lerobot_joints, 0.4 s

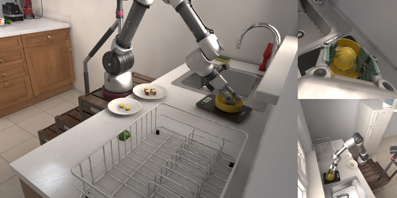R joints -1 19 116 83 27 71, 829 31 78, 59 46 -67, 62 -79 0, 63. Camera 983 -924 518, -46 75 -48, 83 55 6
{"j1.pos": -1.1, "j2.pos": 18.9, "j3.pos": 115.7, "j4.pos": 82.5, "j5.pos": 26.7, "j6.pos": 71.4, "grip.pos": 56}

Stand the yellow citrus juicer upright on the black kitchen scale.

{"j1.pos": -0.8, "j2.pos": 19.5, "j3.pos": 115.9, "j4.pos": 84.0, "j5.pos": 26.8, "j6.pos": 69.5, "grip.pos": 51}
